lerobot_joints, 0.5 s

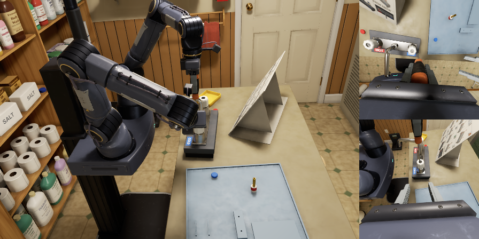R joints 22 10 1 98 23 83 63, 391 -250 284, -1 71 -71, 100 1 0, 48. L joints -20 37 40 78 -31 86 -117, 398 -76 328, 0 -11 -99, 1 -99 11, 29. Torso joints 575. Base. Camera 488 -1055 867, -13 81 -57, 99 10 -10
{"right_j1.pos": 22.3, "right_j2.pos": 10.0, "right_j3.pos": 0.7, "right_j4.pos": 98.0, "right_j5.pos": 22.9, "right_j6.pos": 82.6, "right_j7.pos": 63.0, "right_grip.pos": 44, "left_j1.pos": -20.5, "left_j2.pos": 37.2, "left_j3.pos": 40.0, "left_j4.pos": 77.5, "left_j5.pos": -30.6, "left_j6.pos": 85.8, "left_j7.pos": -117.1, "left_grip.pos": 26, "t1.pos": 574.7, "forward.pos": 0.0, "left.pos": 0.0, "turn_left.pos": 0.0}

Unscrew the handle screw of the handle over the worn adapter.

{"right_j1.pos": 22.3, "right_j2.pos": 10.0, "right_j3.pos": 0.7, "right_j4.pos": 98.0, "right_j5.pos": 22.9, "right_j6.pos": 82.6, "right_j7.pos": 63.0, "right_grip.pos": 44, "left_j1.pos": -18.4, "left_j2.pos": 40.5, "left_j3.pos": 44.2, "left_j4.pos": 78.6, "left_j5.pos": -36.9, "left_j6.pos": 90.4, "left_j7.pos": -145.4, "left_grip.pos": 0, "t1.pos": 574.7, "forward.pos": -0.1, "left.pos": 0.0, "turn_left.pos": 0.0}
